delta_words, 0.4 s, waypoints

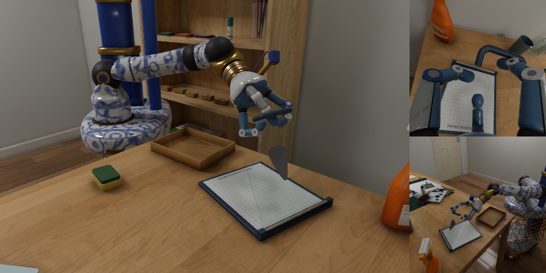R 140 213 536, 42 49 -76, -90 14 -41, 36, tips 0 -15 130, 39 23 147, -16 10 108. Camera 362, 0 39 92, 100 1 0

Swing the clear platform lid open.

R left 16 down 17 away 31 tipaway 1 ccw 16 tipright 6 open 1t500499501i501499500m500500501
